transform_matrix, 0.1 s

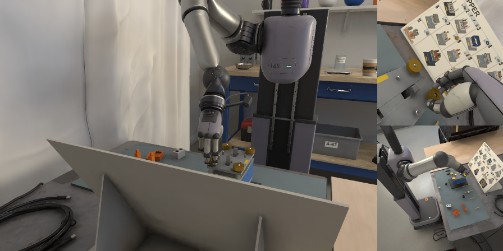R 542 -77 871, 0 0 -100, 98 22 0, 18, tips 12 24 104, 20 55 105, 5 54 106, -8 35 48. Base. Camera 1098 141 1146, -85 -43 -31, -45 89 0
matrix: -0.217 0.976 0.000 0.542 0.976 0.217 0.004 -0.077 0.004 0.001 -1.000 0.871; gripper: 0.018; thumb: 0.012 0.024 0.104; index: 0.020 0.055 0.105; middle: 0.005 0.054 0.106; ring: -0.008 0.035 0.048
base: 0.000 0.000 0.000

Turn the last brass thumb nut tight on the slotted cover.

matrix: 0.345 0.939 0.002 0.543 0.939 -0.345 0.001 -0.077 0.002 0.002 -1.000 0.872; gripper: 0.003; thumb: 0.015 0.042 0.098; index: 0.019 0.047 0.103; middle: 0.005 0.047 0.102; ring: -0.008 0.035 0.047
